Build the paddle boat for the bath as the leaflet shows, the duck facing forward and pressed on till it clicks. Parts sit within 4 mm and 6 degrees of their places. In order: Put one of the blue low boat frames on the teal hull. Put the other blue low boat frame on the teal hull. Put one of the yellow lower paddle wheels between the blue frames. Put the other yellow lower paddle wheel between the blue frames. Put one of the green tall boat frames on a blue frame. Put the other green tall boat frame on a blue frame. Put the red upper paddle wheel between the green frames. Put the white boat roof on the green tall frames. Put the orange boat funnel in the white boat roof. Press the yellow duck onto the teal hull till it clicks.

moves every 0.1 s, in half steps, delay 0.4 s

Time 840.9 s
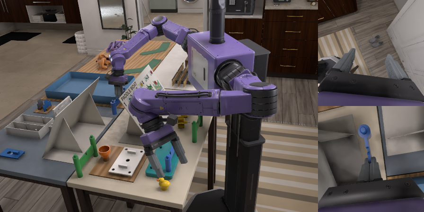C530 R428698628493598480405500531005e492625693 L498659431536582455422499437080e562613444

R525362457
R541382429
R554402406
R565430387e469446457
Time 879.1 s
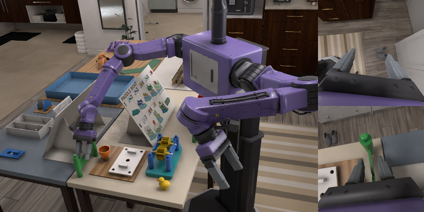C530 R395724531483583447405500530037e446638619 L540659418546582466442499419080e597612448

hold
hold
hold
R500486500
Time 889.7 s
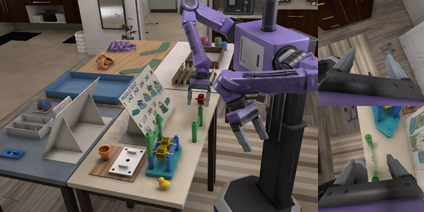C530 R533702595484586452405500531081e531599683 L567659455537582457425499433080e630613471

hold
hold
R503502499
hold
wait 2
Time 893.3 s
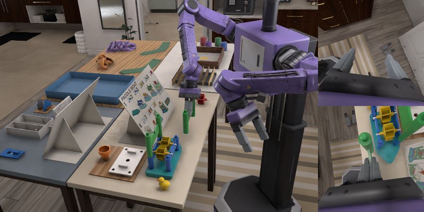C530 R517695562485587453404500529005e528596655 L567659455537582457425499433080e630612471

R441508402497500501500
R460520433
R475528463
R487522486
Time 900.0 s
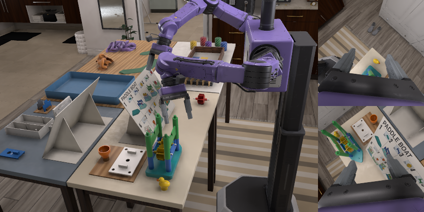C530 R482652601465586464429500570080e557596680 L503659501513582444403499476080e569612484

R499502497 L501504498 B500500474
R500502496 L502504497 B500500487
R500502493 L501504494 B505500500
B518500515
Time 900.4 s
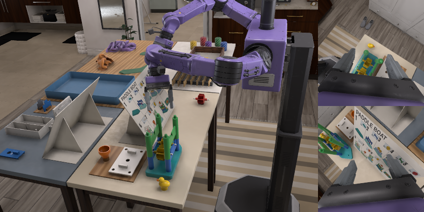C530 R483652625459586471442500581080e571596691 L487659523504582443400499493080e549612496

R497504498 L497504498 B531501526
L490506501 B536501530
R486510504 L487508502 B530501524
B516500512
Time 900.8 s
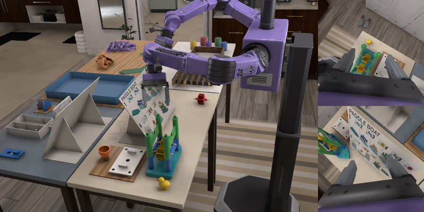C530 R483652629458586472444500583080e574596694 L484659527502582443400499495080e543612500

L512496500
hold
hold
hold
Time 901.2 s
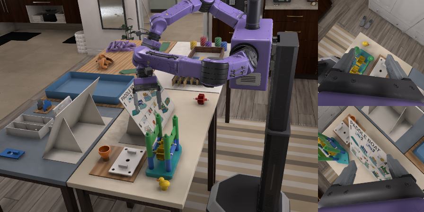C530 R466653623461587469438501578080e556596694 L476660521507582443401500488080e539613498

hold
hold
L497504501
hold
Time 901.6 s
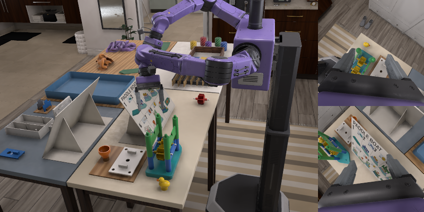C530 R471651623460586469438499578080e554596694 L480658520506582443401499488080e539612498

hold
hold
hold
R502506517500502500500 L498512520500506500500
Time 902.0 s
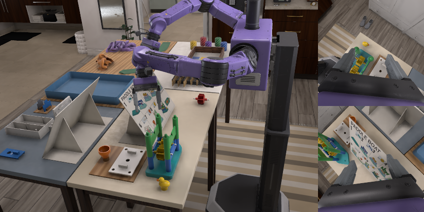C530 R468652623461587469438500578080e554596694 L477659521507582443401500488080e539612499

R512504535500504500500 L505516540500516500500
R527502569499510502500 L512526576500532500500
R537502600499516502500 L515534603500546500500
R541504625496522502500 L514542624500558500500
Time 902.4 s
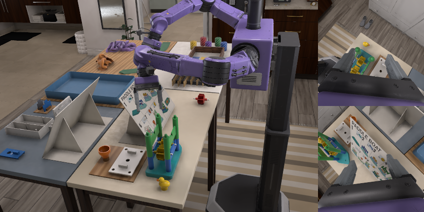C530 R469652623461586469438500578080e554596694 L478659521506582443401499488080e539612498

R544508636496526502500 L512546627500566500500
R545508639498530503500e586480584 L512546624503570499500
R548506638498532503500e591482575 L512544615503570499500
R548506638498534503500 L513540609503570499500
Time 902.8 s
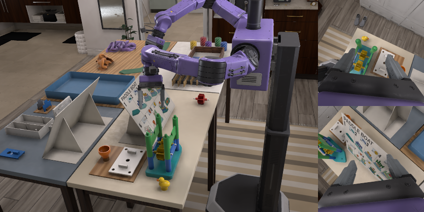C530 R473652636457586472444499583080e559593703 L479664535494582443400499509080e536613501

R548510638498532503500 L513538606503572499500
R547516640501532503500 L514536605503572499500
R546522637501528503500 L516536601503572499500
R541528621499524502500 L519534599502572501500
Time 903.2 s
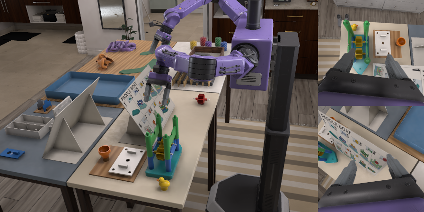C530 R482653661450584478460500592080e574591719 L481672557471582450414500550080e528612507

R536532599500518500500 L523534596502572501500
R524534567502514501500 L527534594503572499500
R512534539 L528534592503572499500
R503524518 L531534591503572499500
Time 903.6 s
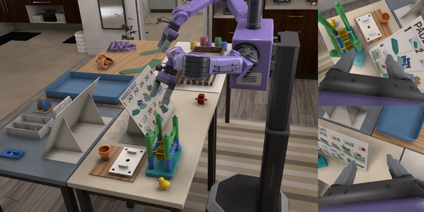C530 R490656686444582487478500598080e591593731 L484678576453582468444500583080e523613513

L534534589502572501500
L537532588502572501500
L543532587500572500500
L547532587500572500500
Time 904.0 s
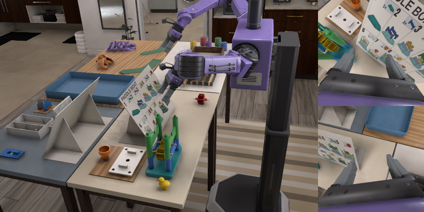C530 R494661698443582491485500599080e600597737 L489684593444582492486500599080e519614517

L550532586503574499500
L553534584503574499500
L556534583503572499500
L562534581502572501500
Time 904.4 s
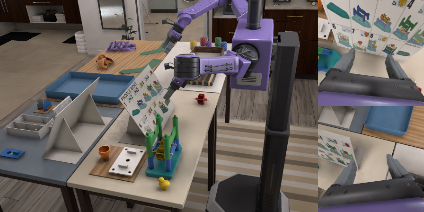C530 R494662698443582492486500599080e600598737 L496689609446582517530500595080e516617521

L564534581502572501500
L569534581502572501500
L572536583503572499500
L577540583503572499500
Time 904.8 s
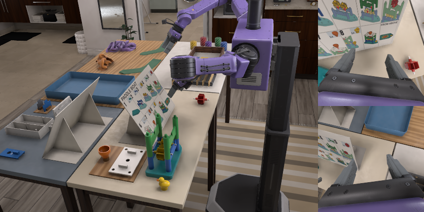C530 R494662698443582492486500599080e600598737 L506695624459583539569500573080e512620526

L579542587503572499500
L584548590502572501500e482512600
L587554594502570501500
L583558589503562499500
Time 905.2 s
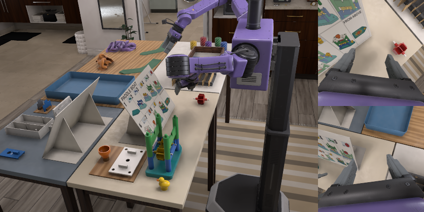C530 R494662698443582492486500599080e600598737 L519701639480582553594500535080e508622536

L571556578501552498500
L550550554502536501500
L529540533502524501500
L513526514
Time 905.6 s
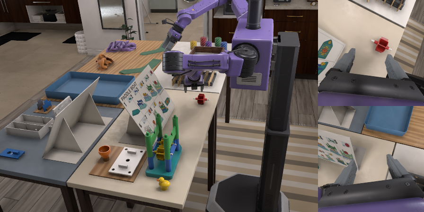C530 R494662698443582492486500599080e600598737 L535710656505582557600500491080e505625554

hold
hold
hold
hold
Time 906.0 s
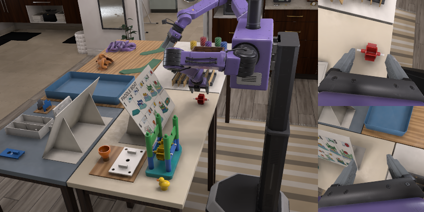C530 R494662699443582492486500599080e600598737 L543718665518582555595500470080e506628570

L502518501500500500476
L502534504
L505552507
L505556512
L506548510
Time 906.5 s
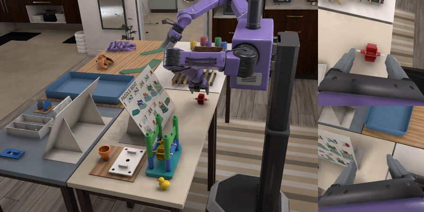C530 R494662698443582492486500599080e600598737 L543719665518582555595500469080e506629572

L503534506
L501518503
hold
hold
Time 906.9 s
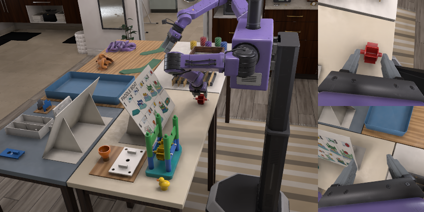C530 R494662698443582492486500599080e600598737 L544727667518582555595500469056e506635574

L500502500500500500460
L500502500500500500460
L500502500500500500460
L500502500500500500490
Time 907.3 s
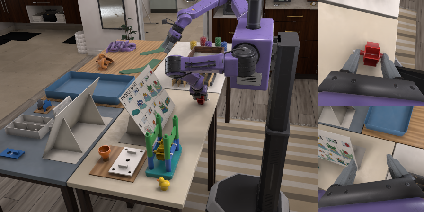C530 R494662698443582492486500599080e600598737 L545731668518582555595500469056e507638575

L500502500500500500490
L500502500500500500490
hold
hold
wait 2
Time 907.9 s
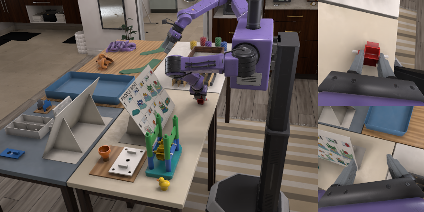C530 R494662698443582492486500599080e600598737 L545731668518582554595500469037e507638575

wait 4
L501482498500498500500
L500458500500494500500
L497422501500486500500
L497394501499476502500
L496372500497468501500
L496362500497460501500
L493358500498454499500
L492356498500450500500
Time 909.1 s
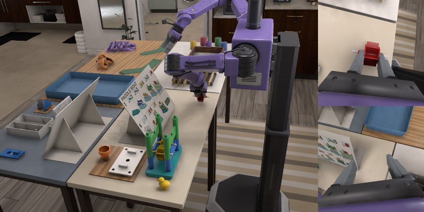C530 R494662698443582492486500599080e600598737 L544724668516582555596500473037e506634573

L486356492498446499500
L481358485497444501500
L470364471497440501500
L459372456497438501500
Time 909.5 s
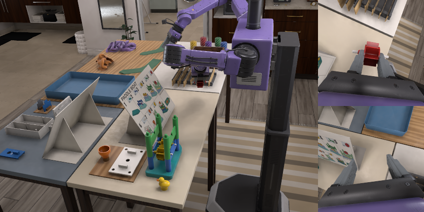C530 R494662698443582492486500599080e600598737 L543699668502582556600500496037e506621569

L441388434498434499500
L426406416497432498500
L414432400497430498500
L406456391497430498500
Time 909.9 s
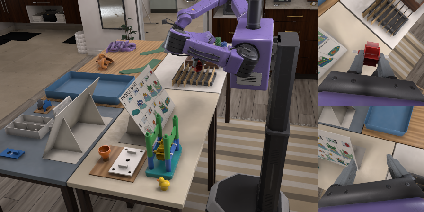C530 R494662698443582492486500599080e600598737 L540672665483583553595500531037e510605565

L404480385497430498500
L406494382497430498500
L413500379498428499500
L419502375498428499500
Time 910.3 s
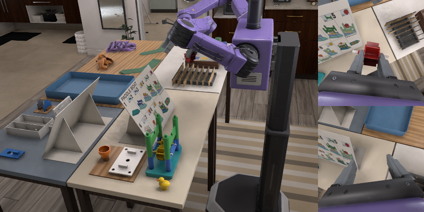C530 R494662698443582492486500599080e600598737 L527654651463583541574499567037e515594553

L427502370497428498500
L432502366497428498500
L441504362497428498500
L448504357498430499500
